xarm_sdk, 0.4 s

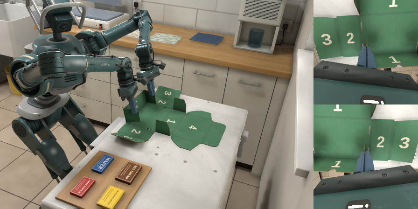R 465 -76 70, 27 1 -96, 25 -97 6, 2. L 468 108 70, 27 -2 -96, -28 -96 -5, 2. Base. Camera 959 -1080 748, -32 81 -50, 92 39 5
right.set_servo_cartesian([465.2, -76.0, 70.2, 176.7, -15.3, 15.3])
right.set_gripper_position(13)
left.set_servo_cartesian([468.3, 108.1, 70.5, -176.8, -15.4, -17.0])
left.set_gripper_position(13)
base.move(0.0, 0.0, 0.0)

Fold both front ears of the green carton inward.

right.set_servo_cartesian([458.2, -59.4, 66.0, 172.6, -12.4, 38.2])
right.set_gripper_position(0)
left.set_servo_cartesian([460.5, 93.3, 65.9, -172.3, -13.5, -40.2])
left.set_gripper_position(1)
base.move(0.2, -0.1, 0.0)
